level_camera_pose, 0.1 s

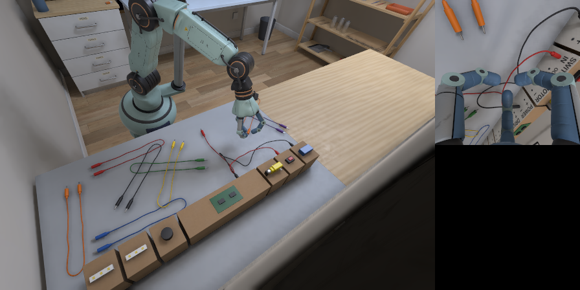R 150 556 510, 23 93 -29, 44 -37 -82, 24, tips 0 -20 132, 17 10 132, -18 10 132. Base. Camera 636, 5 78 63, 100 -6 0
R538639378523593471544463418024t500500500i500500500m500500500 B500500500

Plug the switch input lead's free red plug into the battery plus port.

R532638379518596480571473435024i501500500m499501500
